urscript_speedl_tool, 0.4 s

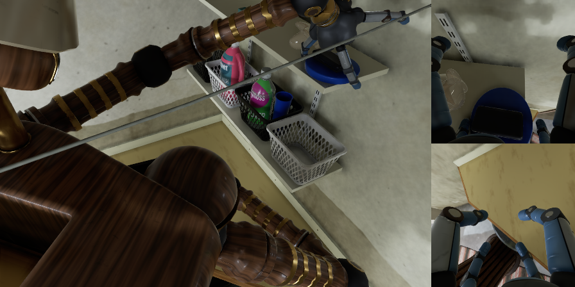R -58 1015 734, -42 81 42, 71 58 -40, 94, tips 0 -57 179, 57 0 179, 0 57 179, -56 0 179. L 390 377 822, 66 57 49, 75 -57 -34, 195, tips 0 133 162, 132 0 164, 2 -132 165, -132 0 165. Camera 1395, 2 69 72, 100 -2 0

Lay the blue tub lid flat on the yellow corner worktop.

speedl(in_tool([0.000, -0.001, 0.001, 0.00, 0.00, 0.00]), a=5) # right
rq_move(133) # right
set_thumb([0.000, 0.000, 0.000]) # right
set_index([0.000, 0.000, 0.000]) # right
set_middle([0.000, 0.000, 0.000]) # right
set_ring([0.000, 0.000, 0.000]) # right
speedl(in_tool([0.001, -0.001, 0.000, 0.00, 0.00, 0.00]), a=5) # left
rq_move(0) # left
set_thumb([0.000, -0.022, 0.021]) # left
set_index([-0.029, 0.000, 0.020]) # left
set_middle([0.000, 0.030, 0.020]) # left
set_ring([0.029, 0.000, 0.020]) # left
